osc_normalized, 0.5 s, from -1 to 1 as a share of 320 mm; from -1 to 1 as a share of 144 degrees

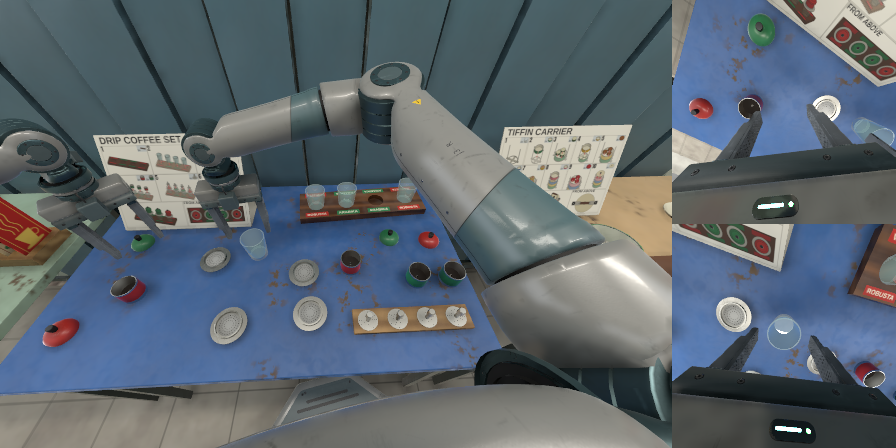R 569 131 117, 0 -1 -100, 0 -100 1, 92. L 563 388 146, 0 0 -100, 50 -86 0, 82. Base. Head -13 49. Camera 132 -15 595, 64 -15 -75, -22 -97 0

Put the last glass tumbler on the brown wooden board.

[-0.004, -0.001, -0.068, 0.000, 0.000, 0.000, -0.44, 0.000, 0.000, 0.000, 0.000, 0.000, 0.000, -0.28, 0.000, 0.000, 0.000, 0.000, 0.000]
